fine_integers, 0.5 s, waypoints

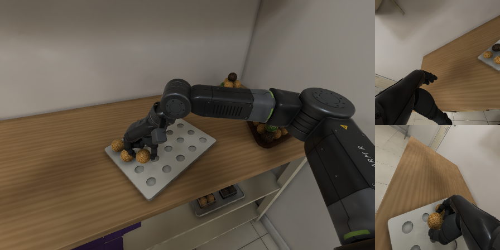R 473 20 73, 0 0 -100, 36 93 0, 25, tips 15 18 124, 16 72 126, 6 44 70, -10 40 63, -21 39 56. L 318 283 242, 0 0 -100, -88 -48 0, 96, tips 15 12 123, 21 -106 124, 4 -106 125, -13 -107 122, -28 -104 102. Base. Head -15 33. Camera 140 -20 450, 74 -21 -63, -25 -97 3
47282,2025,7255,-5687,-30884,10,2513,1508,1798,12442,1560,7243,12553,644,4380,7042,-983,3989,6262,-2106,3941,5603,31785,28346,24182,26985,-16013,26,9600,1507,1198,12309,2108,-10567,12423,400,-10621,12529,-1253,-10688,12155,-2814,-10438,10221,0,0,0,-2552,5702

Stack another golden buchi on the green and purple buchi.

49693,-9764,10176,-10609,-29575,-35,1044,1589,2694,12332,1627,6334,12346,646,4386,6440,-970,4083,5717,-2078,3997,5202,31763,28242,24218,27001,-16024,24,9600,1507,1198,12309,2108,-10567,12423,400,-10621,12529,-1253,-10688,12155,-2814,-10438,10221,1,-13,-3,-2566,5699
